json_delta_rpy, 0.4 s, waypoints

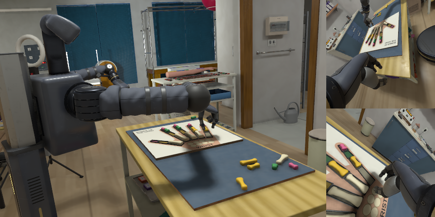R 643 -181 78, 1 0 -100, 95 -32 1, 19, tips 15 23 124, 15 71 126, 6 43 74, -10 40 66, -22 39 59. L 520 410 162, 0 0 -100, -24 97 0, 20, tips 15 -23 125, 15 -71 126, 7 -44 74, -10 -41 66, -21 -39 60. Base. Camera -249 -1002 463, 59 77 -23, 78 -62 -8

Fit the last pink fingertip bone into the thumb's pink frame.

{"right": {"position": {"x": -7.0, "y": -147.4, "z": -0.6}, "rotation": {"roll": 0.0, "pitch": 0.1, "yaw": -0.3}, "thumb": {"thumb_x": 0.1, "thumb_y": 0.1, "thumb_z": 0.0}, "index": {"index_x": -0.2, "index_y": -0.7, "index_z": 0.0}, "middle": {"middle_x": 0.0, "middle_y": 0.2, "middle_z": 0.0}, "ring": {"ring_x": -0.2, "ring_y": -0.4, "ring_z": 0.0}, "little": {"little_x": 0.1, "little_y": 0.5, "little_z": -0.5}}, "left": {"position": {"x": -0.1, "y": -0.2, "z": 0.2}, "rotation": {"roll": 0.1, "pitch": 0.0, "yaw": 0.0}, "grip": 0.20, "thumb": {"thumb_x": 0.2, "thumb_y": 0.4, "thumb_z": 0.0}, "index": {"index_x": -0.8, "index_y": -0.5, "index_z": -0.1}, "middle": {"middle_x": 0.0, "middle_y": 0.4, "middle_z": -0.3}, "ring": {"ring_x": -0.1, "ring_y": 0.3, "ring_z": -0.5}, "little": {"little_x": 0.3, "little_y": 0.1, "little_z": -0.1}}}
